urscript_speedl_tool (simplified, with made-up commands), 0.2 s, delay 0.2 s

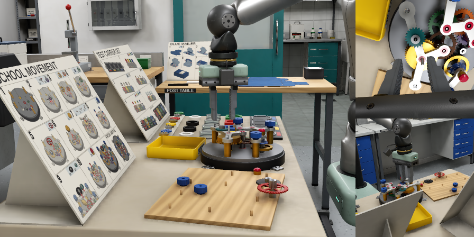R 106 220 1166, 0 100 0, 99 1 14, 34. Base. Camera 337, 0 19 98, 100 2 0

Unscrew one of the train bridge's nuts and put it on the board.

speedl(in_tool([0.182, 0.037, 0.017, 0.02, -0.03, 1.91]), a=5)
rq_move(177)
set_base([0.000, 0.000, 0.00])
